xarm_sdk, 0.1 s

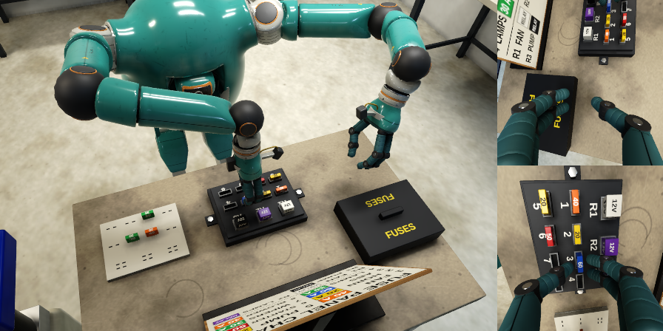R 496 25 77, 10 0 -100, 100 -1 10, 19, tips 0 -18 145, 12 17 146, -12 18 147. L 536 292 149, 21 -39 -90, -98 -5 -20, 32, tips 0 25 146, 12 -24 147, -12 -24 147. Base. Camera 948 -156 814, -57 23 -79, 35 94 1
right.set_servo_cartesian([496.0, 24.7, 76.6, 174.5, -0.1, 89.4])
right.set_gripper_position(127)
right.move_thumb(0.0, -18.5, 145.4)
right.move_index(11.5, 17.1, 146.4)
right.move_middle(-11.5, 17.6, 146.5)
left.set_servo_cartesian([536.2, 291.8, 149.0, -167.2, -22.9, -92.3])
left.set_gripper_position(214)
left.move_thumb(0.0, 25.1, 145.9)
left.move_index(11.5, -23.7, 146.7)
left.move_middle(-11.5, -23.9, 146.9)
base.move(0.0, 0.0, 0.0)

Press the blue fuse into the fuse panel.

right.set_servo_cartesian([496.1, 24.2, 77.0, 174.6, -0.3, 89.3])
right.set_gripper_position(129)
right.move_thumb(0.0, -18.9, 145.7)
right.move_index(11.5, 17.9, 146.2)
right.move_middle(-11.5, 17.5, 146.6)
left.set_servo_cartesian([536.2, 291.4, 149.2, -167.2, -22.9, -92.4])
left.set_gripper_position(216)
left.move_thumb(0.0, 25.4, 146.0)
left.move_index(11.5, -24.0, 146.6)
left.move_middle(-11.5, -24.0, 146.9)
base.move(0.0, 0.1, 0.0)
